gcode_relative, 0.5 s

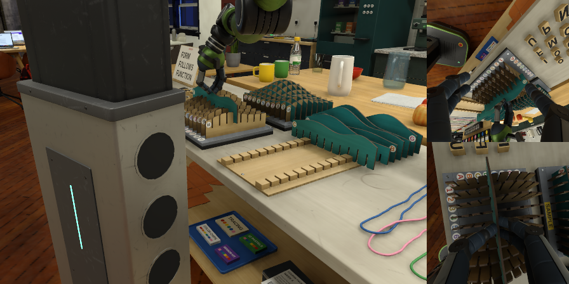R 476 287 135, 28 24 -93, 90 -39 17, 0, tips 0 -8 144, 12 7 146, -12 7 146. L 338 485 209, 30 -31 -90, 93 31 20, 94, tips 0 56 146, 12 -55 147, -12 -55 146. Base. Camera -376 -434 381, 72 60 -36, 64 -77 -1

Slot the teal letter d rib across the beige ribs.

T1 M100 (index) 0.0 -0.1 -1.0
T1 M100 (middle) 0.0 -1.2 -1.0
T2 G91 G1 X0.0 Y0.0 Z0.0 A0.0 B0.0 C0.0 S94.8
